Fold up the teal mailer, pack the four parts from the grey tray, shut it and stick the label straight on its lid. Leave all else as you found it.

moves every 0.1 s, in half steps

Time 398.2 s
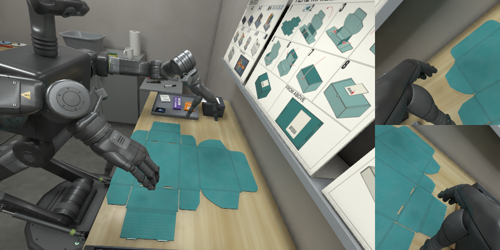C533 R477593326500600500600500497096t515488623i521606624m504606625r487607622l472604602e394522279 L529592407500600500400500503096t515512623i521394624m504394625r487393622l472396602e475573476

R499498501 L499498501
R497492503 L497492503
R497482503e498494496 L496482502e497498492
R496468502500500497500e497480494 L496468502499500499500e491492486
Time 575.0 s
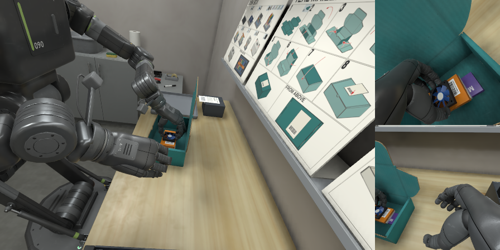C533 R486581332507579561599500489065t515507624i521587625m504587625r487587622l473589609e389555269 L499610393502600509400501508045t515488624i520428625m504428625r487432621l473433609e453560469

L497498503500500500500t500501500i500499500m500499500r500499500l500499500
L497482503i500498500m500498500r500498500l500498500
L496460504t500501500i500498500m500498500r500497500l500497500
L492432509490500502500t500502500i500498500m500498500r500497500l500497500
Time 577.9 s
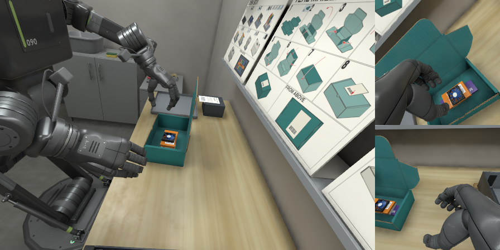C533 R474581330511579561598500482065t515507624i521587625m504587625r487587622l473589609e372555276 L489576390500600500401500515040t516481625i521426626m504426626r487425621l473423609e457547471

hold
hold
hold
hold
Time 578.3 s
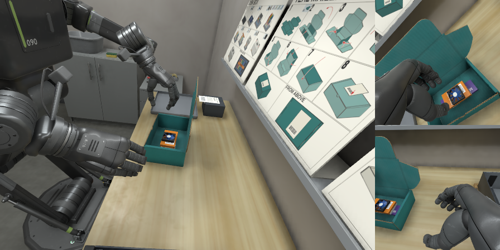C533 R473580331511579560598500482065t515507624i521587625m504587625r487587622l473589609e372555275 L487575391500600500401500515040t516481625i521426626m504426626r487425621l473423609e457547472

hold
hold
hold
R543500509 L513468498500498500500t499496500i500505500m500504500r500504500l500504500
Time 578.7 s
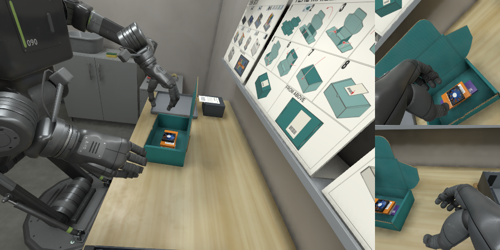C533 R473581331511579560598500482065t515507624i521587625m504587625r487587622l473589609e372555275 L488576390500600500401500515040t516481625i521426626m504426626r487425621l473423609e457547471

R587504515500498500500 L527436495500494500500t500495499i500503499m500502499r500505500l500505500
R617506520500496500500 L538416488500492500500t501484497i500509498m500504499e521442471
R618508519499494501500 L541420488499494501500t500499500i500501500m500501500e523422478
R617506520499496501500 L539418490500494500500t500492499i500505500m500503500e522406482
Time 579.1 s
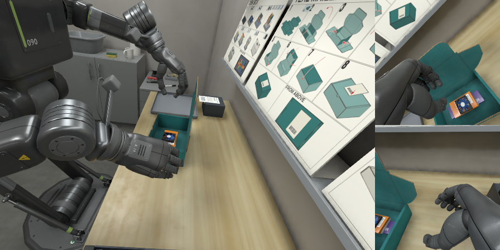C533 R496582334509579561599501485065t515507624i521587625m504587625r487587622l473589609e392564283 L496560388500600500401500511026t516472624i521432625m504430625r487430621l473428609e461537467

R614504521500496500500 L539420490499494499500t499505501i500498501m500501500e516414479
R611504521500498500500 L550438487499502499500e509440478
R613506519500498500500 L569462484499512499500
R614508521499498501500 L583478484500516500500
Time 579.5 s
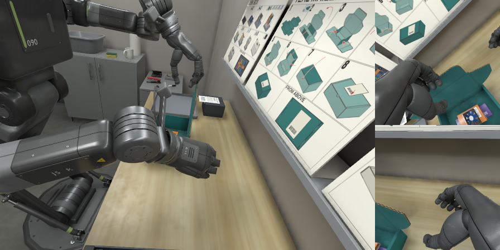C533 R519584337506579562599502487065t515507624i521587625m504587625r487587622l473589609e414565295 L507550385500600500401500514029t515475624i521431625m504431625r487430621l473428609e463524463

R608506518500498500500 L580486484500516500500
R570502513499498499500 L552522491499512499500
L518560498t500498500i500503500m500502500r500502500l500503500
R499498501 L497566503t500496500i500505500m500504500r500505500l500505500
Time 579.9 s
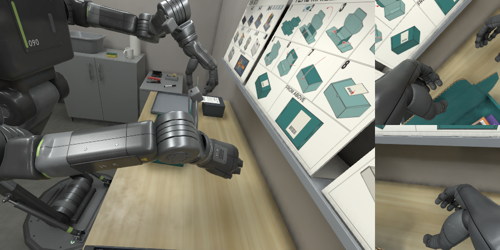C533 R531585339505579561599502489065t515507624i521587625m504587625r487587622l473589609e427561305 L517556383499600500402499521027t515474624i521432625m504432625r487431621l473430609e463525460

L493544502i500505500l500505500
L497528503t500497500i500505500m500504500r500505500l500505500
L499526501t500497500i500505500m500504500r500505500l500505500
L500516503t500497501i500505500m500504501r500505500l500505500
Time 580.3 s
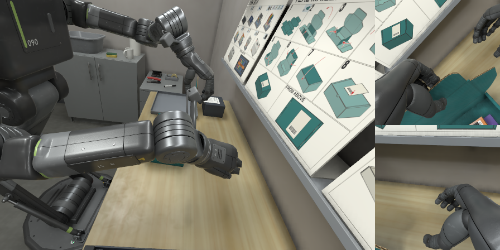C533 R530585339506579561599502489065t515507624i521587625m504587625r487587622l473589609e427561305 L516562383500600500402500521018t515471624i521438626m504436625r487437621l473435609e463530460

Lt500497501i500506500m500504501r500505500l500505500
Lt500496500i500506500m500505500r500505500l500505500
Lt500494500i500506500m500506500r500505500l500505500
Lt500494500i500506500m500506500r500505500l500505500
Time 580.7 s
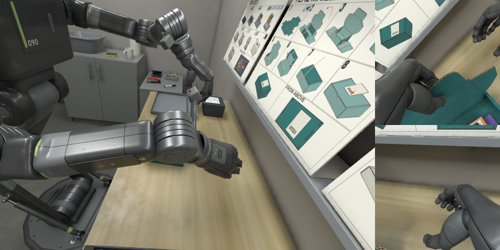C533 R531585339506579561599502489065t515507624i521587625m504587625r487587622l473589609e427561305 L516563383500600500402500521006t515465625i521446626m504443626r487444622l473442609e463531461

Lt500495500m500505500r500505500l500505500
R499498501 Lt500496499m500506499r500504500l500504500
Lt501486495i499509497m500503498r500506500l500506500
L497498503t503473487i498516492m500505496
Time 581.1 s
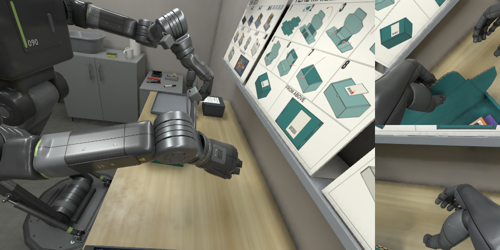C533 R531585339506579561599502488065t515507624i521587625m504587625r487587622l473589609e427561305 L516563383500600500402500521000t515462624i521448626m504448625r487450622l472449610e463530461

R497496503 L497498506t505464480i498522488m500507495
Lt505466482r501506497
Li501524488m501508496r502507497
hold
Lt504467482
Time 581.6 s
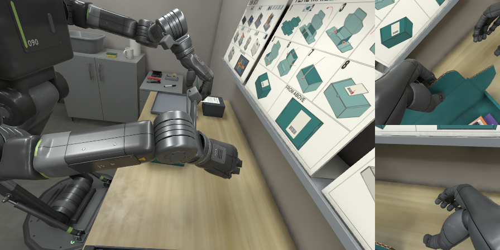C533 R531585339506579561599502488065t515507624i521587625m504587625r487587622l473589609e427562305 L516563383500600500402500521000t516460624i521448626m504449624r488452622l472451609e462531461

Li498523489
R499496516
R500496538
R497494562500498500500
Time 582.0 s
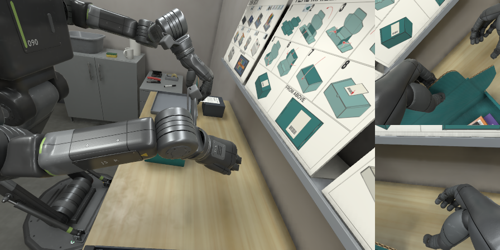C533 R531585344506579561599502489065t515507624i521587625m504587625r487587622l473589609e427562306 L516563383500600500402500521000t516460624i521448626m504449624r488452622l472451609e462531461

R495496574
R487496561
R476496535
R458496510500502500500
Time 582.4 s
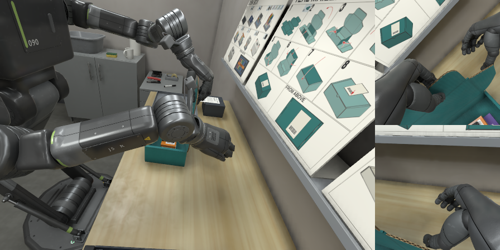C533 R528584353505579561599502489065t515507624i521587625m504587625r487587622l473589609e427564308 L516563383500600500402500521000t516460624i521448626m504449624r488452622l472451609e462531461

R441498503500504500500 L497496500
R434496510500506500500
R439496522500506500500t499499500 Lm500506497r501507496
R453496536500506500500 L500496506500498500500t503466482l501503499
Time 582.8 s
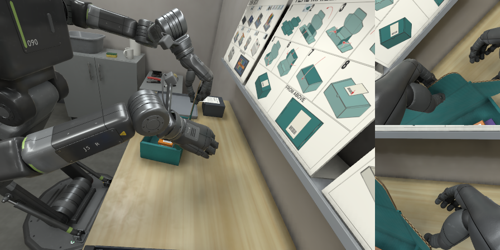C533 R518584355508579561599502485063t515509624i521587625m504587625r487587622l473589609e419569303 L516563383500600500402500521000t515461624i521449626m504449624r487450623l472449610e462531461

R467496545500506500500t499497500
R480498552500506500500
R493500558501506501500t502495501
R507500561501508501500
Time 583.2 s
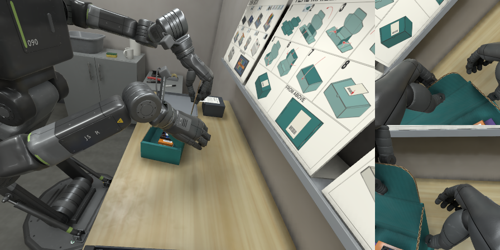C533 R514584365510579561598502481065t512507624i521587625m504587625r487587622l473589609e417572305 L516563383500600500402500521000t515461624i521449626m504449624r487450622l472450610e462531461

R519498556500508500500t504496500 Li498520490r502509496l503503499
R532498548499508499500t505498500
R544498538500508500500t506498500
R542498528500508500500t507500500
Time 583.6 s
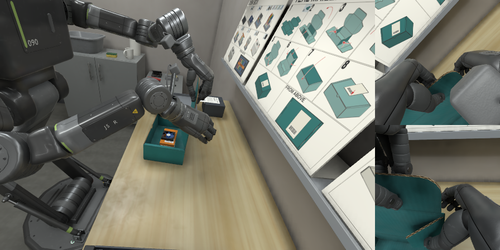C533 R520584373513579560597502476069t513503624i521587625m504587625r487587622l473589609e423572313 L517563384500600500402500520000t515460624i520448626m504449624r487452622l473452609e463530461

R525498515 Li498522488l501501499
Rt505503500
Rt504504501
R486496495501498499500t503505501
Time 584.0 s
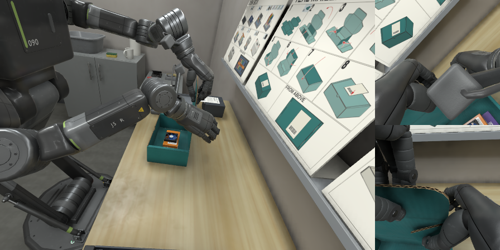C533 R522584374514579560597502474068t516504624i521587625m504587625r487587622l473589609e425572316 L517563383500600500402500520000t516461624i522448626m504449624r487452622l474453608e463530461

R463496485501494499500
R449496458500492500500t502504500 Lt501482493i498512495m500502499r501504498
R449496426500490500500t501504500e453490430 L499496501500498500500t499500500i499500500m500500501r500500501
R465488417494490500500t498498500i500495500m500494500r500494500l500496500 L500494511500496500500t500501500i500499500m500499500r500499500l500499500
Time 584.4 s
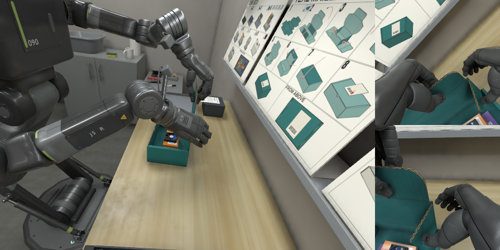C533 R514584364511579560598502480064t518508625i521587625m504587625r487587622l473589609e419572307 L516563383500600500402500520000t515462624i521447626m504449625r487451623l474453608e463530461

R482472434486490501500t497496500i500489500m500489500r500489500l500491500 L503494527t500501500i501498500m500498500r500498500l500498500
R494456462477490501500i500488500m500488500r500488500l500490500 L502494542t500501499i501498499m500498499r500497500l500497500e499496537
R497452473473490503500i500488500m500488500r500488500l500490500 L502496551t500502500i500498500m500497500r500497500l500497500
R501454487470488503500t499505500i500499500m500500499r500496500l500495500 L501494558t499508500i500489500m500491501r500486501l499489501
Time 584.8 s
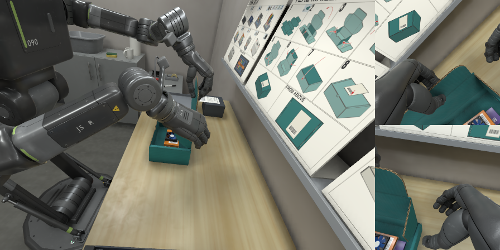C533 R512577355507587549599500486053t516504625i521573626m504572625r487573622l473576610e419565300 L517562391500600500402500519004t516464624i522444626m504446624r487448622l474450608e462530467

R503458503469488501500t500519499i499495499m500499499r500497500l500496500 L503496565t499513500i499486500m500486501r500483499l498481501
R506462517466488501500t500503500i500497500m500497500r500498500 L502496572t500516500i499483499m500487500r500481499l498478501
R507464525465488500500t500503500m500496501l500497500 L503496576t500518500i500483499m500483500r501483499l499479500
R505464527463488502500t500503500m500497501 L502496578t500518500i500483500m500481501r500482500l499479500
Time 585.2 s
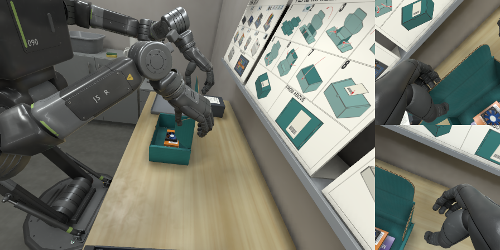C533 R514570357503596528600499495043t515513625i521570626m504571625r487570622l473573610e428558302 L518562405500600500402500519043t515483624i521423625m504427625r487425622l472423610e460531478

R505464527463488502500t500509500i500499500 L503496579i500487500m500483500r500487500l501484499e483496563
R505464527465488500500t500507500m500499500 L503496576m500490500r500491500l501491499
R504464525465488500500t500507500 L503494576
R504472534472490501500t500512498i500494499m500497499 L507498572493498502500
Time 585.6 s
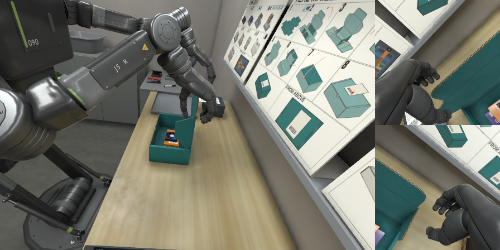C533 R515564361501600504600499503032t515522625i521569625m504570626r487570622l473572610e437550308 L519561420500600500402500519065t515493624i521413625m504413625r487413622l472410609e457531490

R504482552t500503500i499500500m500499500 L516504566482492502500
R504494566i500501500 L522510561472488504500
R502496572m500501500 L524514560466486504500
R503496571m500501500 L525512558466486504500
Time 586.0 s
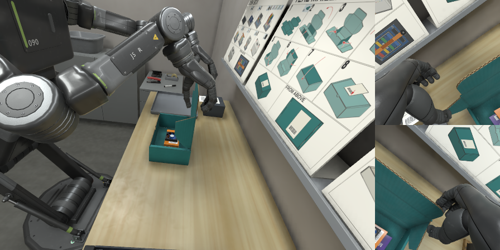C533 R516562373500600501600500505029t515525625i521569625m504569625r487570622l473572610e443547317 L524563431498598481401500511065t515493624i521413625m504413625r487413622l472410609e451535500

R502496572 L525512558466486504500
R502496572t500507500i500495500m500495500r500495500l499496500 L529522551468490503500
R503496571 L534542540468494503500
R503498571i500495500m500495500r500495500l500495500e519484553 L540560531469496501500
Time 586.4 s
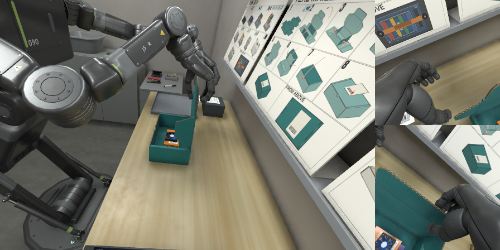C533 R517562388500600500600500505020t515530625i521565625m504565625r487566622l472569610e447546328 L530570440497591459400499505065t515493624i521413625m504413625r487413622l472410609e445541507

R503498568t500503499i500498500m500499500r500496500l500495500 L542564525470496503500
R503496568t501510497i500495499m500497499r500497500 L542566522470498503500
R502498569t500502500i500499500m500499500 L541566521470498503500
R501498555t500507498i500496499m500498499 L531552520476498500500
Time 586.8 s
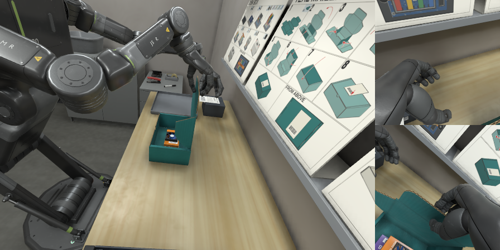C533 R518562402500600500600500505011t516536624i521561625m504562625r487562622l472564610e450543339 L539583444496581441400498504065t515493624i521413625m504413625r487413622l472410609e444548504

R498498528t500510497i499494498m500497499 L516526509487498499500
Rt499496501i500500501m500499501
Ri500503501m500500501
Rt499492502m500497501r500495500l500494500
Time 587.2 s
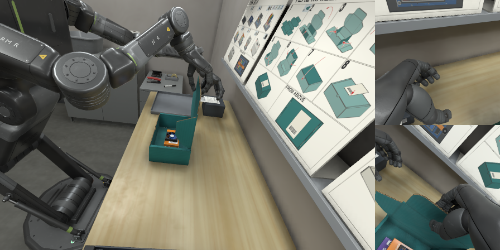C533 R518562404500600501600500505012t515534624i521561625m504561625r487562622l472564610e451543342 L540585445496579439400498504065t515493624i521413625m504413625r487413622l472410609e444551502

Rm500495500
Ri500501500m500495500r500495500l500494500
Rm500494500r500495500l500494500
Rm500494500r500495500l500494500
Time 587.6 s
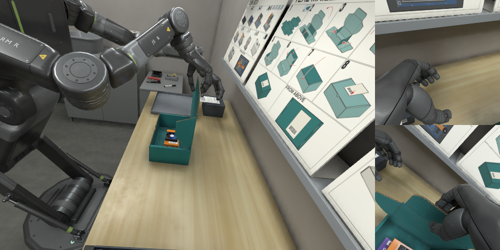C533 R518562404500600500600500505010t515533624i521562625m504555626r487555622l472556610e451543342 L540585445496579439400498503065t515493624i521413625m504413625r487413622l472410609e444551502

Rt501501500m500499499r500497500l500498499
Rt502515496i500492498m500497498r500498500
Rt503528489i499485495m500494496l500501500
Rt504534482i499481492m501491495
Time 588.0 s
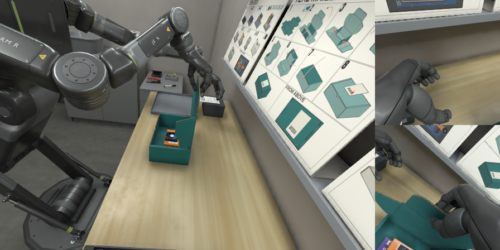C533 R518562404500600501600500505000t516541622i521555623m504554625r487553622l472555609e451543342 L540585445496579439400498503065t515493624i521413625m504413625r487413622l472410609e444551502

Rt504528485i499487494m501489494r501494497
Ri500486494m501487493r501493497l500498500
R499496499500500500500
hold
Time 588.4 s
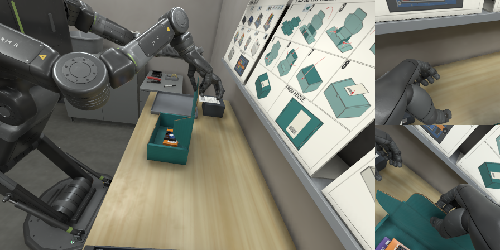C533 R518562404500600500600500505000t517542622i523554623m504553625r487551621l472553609e451543342 L540585445496579439400498503065t515493624i521413625m504413625r487413622l472410609e444551502

Rt503528485m501488494
hold
hold
hold
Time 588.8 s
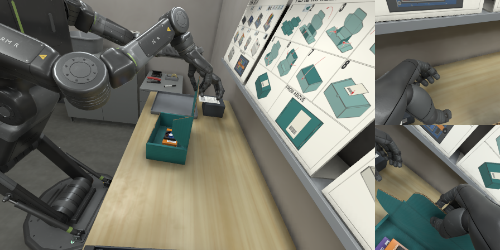C533 R518562404500600500600500505000t517542622i523554624m502552624r487550621l472553609e451542342 L540585445496579439400498503065t515493624i521413625m504413625r487413622l472410609e444551502

R496496496 L497496497
L497494494
hold
hold
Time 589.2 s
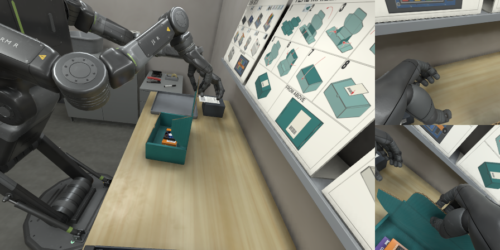C533 R518562404500600501600500505000t517542622i523555624m502552624r487550621l472553609e451543342 L540584445496579439400498503065t515493624i521413625m504413625r487413622l472410609e444551502

L497498497
Rt502528485m503488493
hold
R497496497 L497498486500502500500
L496498469500506500500e511496488
L492498449
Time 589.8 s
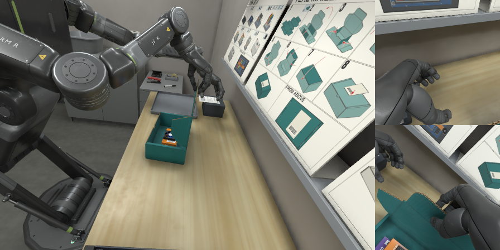C533 R518562404500600501600500505000t517542622i523555624m501552624r487550621l472553609e451543342 L540585442495579439400498505065t515493624i521413625m504413625r487413622l472410609e444551501

L485496437
Rt501527486i497485493m504487493r501497499 L475496447
L466498475
L453496501
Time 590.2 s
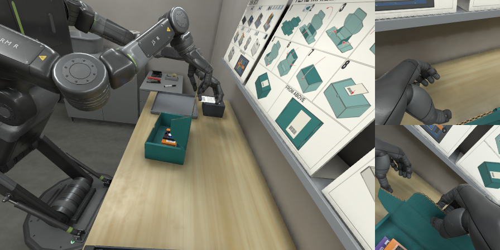C533 R518562403500600501600500505000t516542622i520555624m501551624r488550621l472553609e451543342 L536585433495579439400498506065t515493624i521413625m504413625r487413622l472410609e444551501

L438494508499496499500
L433494499500494500500
Rt501528485i500487494m504487492r500498499 L438496484500494500500
L451496468499494501500
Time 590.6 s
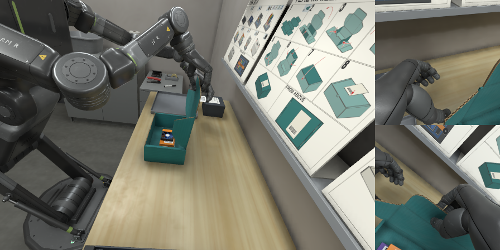C533 R518562404500600500600500505000t515541623i520553623m501552625r487552622l472553609e451543342 L525584433497579439400499502064t514492624i521413625m504413625r487413622l472410609e437552509

Ri500489495m504486491r501495498 L463498458499494501500t501502500
L475496450500494500500t502502500
L485498443500494500500t504504500
Rt503529485m502487492r501493497l500498499 L497498441500492500500e521510465
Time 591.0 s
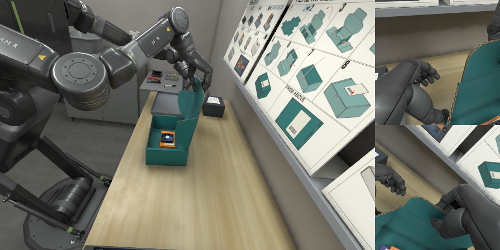C533 R518562403500600500600500505000t514540623i521553623m503552625r487553622l472554610e451543341 L520584425500579439400499498063t510491624i521413625m504413625r487413622l472410609e437555508

L512500440500492500500t507504501
L527500446500490500500t508502501
Rm497491495r501495497 L540500453500490500500t509500501
L535500467t510497501
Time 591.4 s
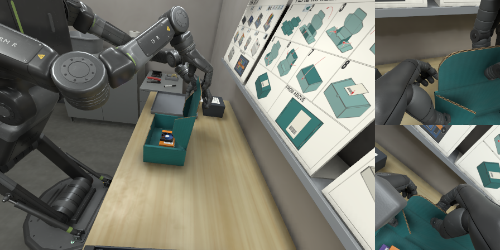C533 R518562403500600500600500505000t515541623i521553623m507552625r487551621l472553609e451542341 L524584416503579439400498493070t513499624i521413625m504413625r487413622l472410609e442556499

Lt508495501
R496498502500500500500i499486494m501488493r501497499l501499500 Lt505495500
Ri499486493m501487492r501498499 Lt504495500
R494498500m500488493 L481494509500500500500t503495500
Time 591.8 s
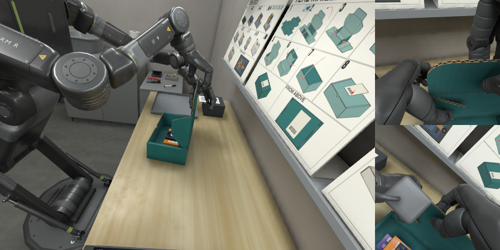C533 R518562403500600500600500505000t516541623i520554623m508552625r488549620l473552609e451542342 L527584414504579439400498492067t518495624i521413625m504413625r487413622l472410609e444556497

Ri500487494m496490495 L461494524500506500500t502496500
L457496556500510500500t500496500
Rm498489494l500501500 L467498586500512500500t499497500
Rm501487493 L488502587494510500500t498499500
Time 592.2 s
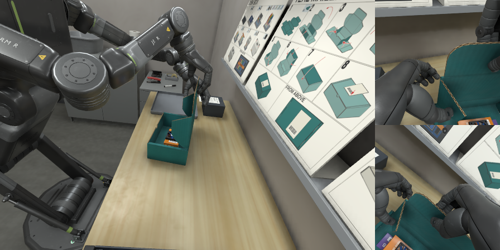C533 R518562403500600500600500505000t515541622i520555624m503552625r488550620l473552609e451543342 L520584424501579439400498497063t519491624i521413625m504413625r487413622l472410609e438555507

L507508563487508499500t497502500
L521510539480506498500t497502500e488500513
Rm497489494r500499500l500499500 L527512533479506497500e496502504
L542516517479510499500e512512478
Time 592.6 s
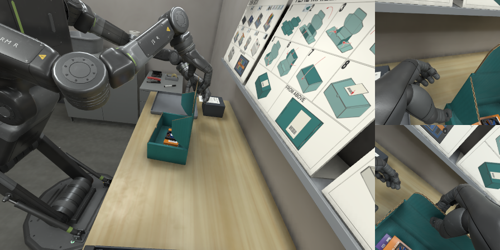C533 R518562404500600500600500505000t516541623i521554624m508552625r488550620l473552609e451543342 L523585433498573431400499502064t516492624i521413625m504413625r487413622l472410609e434554512

L563518493479514502500t499501500
Rt502527486m500488493r500498499 L574518473479518502500
L571516470480518501500
Rm502487492l499501500 L555520466484514499500
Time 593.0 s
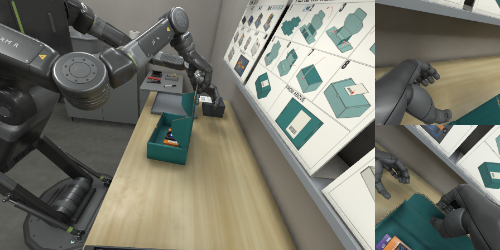C533 R518562403500600500600500505000t516541623i521554624m502551624r488550621l473551609e451543342 L537589431488560421401499514065t515493624i521413625m504413625r487413622l472410609e443558496

L528538455490508499500
L503558443
L492568438
L489560444
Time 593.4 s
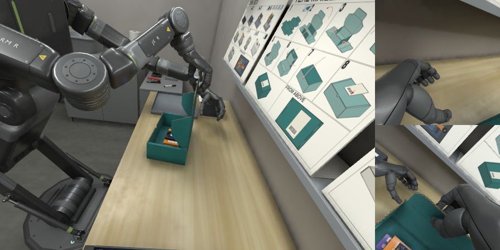C533 R518562403500600500600500505000t516541623i521554624m501551624r488549621l473552609e451543342 L540599421485556419402500518065t515493624i521413625m504413625r487413622l472410609e448561481

L493536464
Rm504487492r500499500l500499500
hold
hold
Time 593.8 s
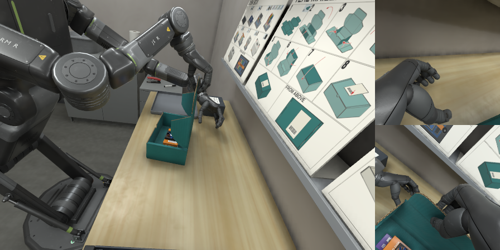C533 R518562403500600500600500505000t516541623i521554624m502551624r487549621l473552609e451543342 L540604417486557419401500517065t515493624i521413625m504413625r487413622l472410609e448563477

Rt502527486i499486493r500501500
Rt500523489i499489495m503489493l500501500
Rt500511496i500494498m502494497
Rt501500500i501500500m499500500r500499500l500501500
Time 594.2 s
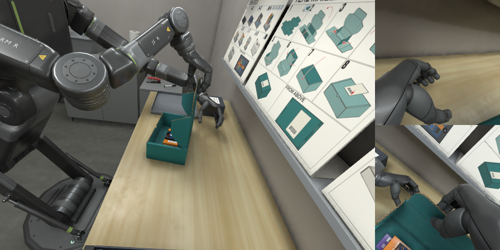C533 R518562403500600500600500505000t515541623i519555624m503552624r487550621l473552609e451543342 L540604417486557419401500517065t515493624i521413625m504413625r487413622l472410609e448563477

Rt500499500i501501500m499501500r500501500
Rt500499500i501502500m499502500l500502500
Rt500499499i501502500m500502499r500503500l500503500
Rt500497500i500504500m499504500r500504500l500504500
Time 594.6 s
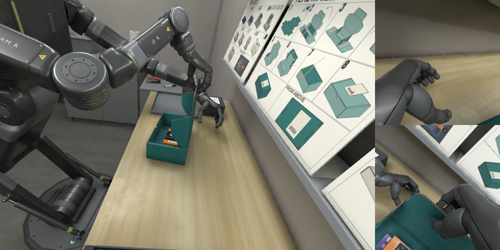C533 R518562403500600500600500505002t516538623i521557624m502554624r487551621l473554609e451543342 L540604417486557419401500517065t515493624i521413625m504413625r487413622l472410609e448563477

Rt500489501i500512501m501508500r500515501l499513500
Rt500484501i500516501m500513500r499520502l499516501
Rt500481501i500519501m500520501r499521501l499517501
Rt500480501i500519501m501520501r500518500l500519500
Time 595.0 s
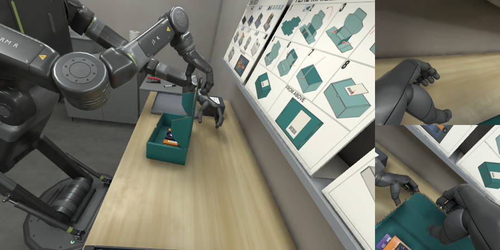C533 R518562403500600500600500505032t515523624i521573625m502568624r487571623l472571610e451543342 L540604417486557419401500517065t515493624i521413625m504413625r487413622l472410609e448563477

Rt500483500i500519500m502521501r501519499l501517500
Rt500483500i500519500m502514501r501515500l500520497
Rt500482500i500518499m501519500r501517500l500517495
Rt500482499i500514499m500517500r500515500l500515493
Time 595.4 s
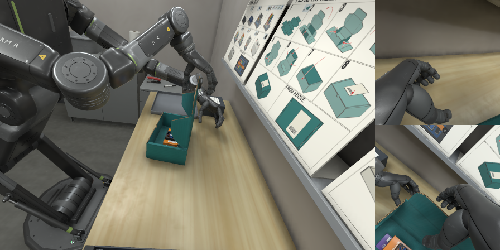C533 R518562403500600500600500505079t515501625i521599625m504591626r488593622l472595607e451543342 L540604417486557419401500517065t515493624i521413625m504413625r487413622l472410609e448563477

Rt500487499m500515499
Rr500508499
hold
hold
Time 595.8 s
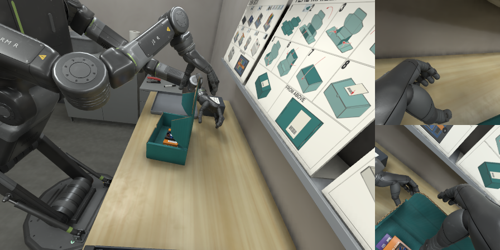C533 R518562403500600500600500505096t515488623i521604625m504606625r488606622l472604602e451543342 L540604417486557419401500517065t515493624i521413625m504413625r487413622l472410609e448563477

R493494496500504489500 L493506475501502499500
R488490495498508479500 L489516452501504499500
R486488492497510473500 L483524436500506500500
R488488489497510473500 L485522440501506501500
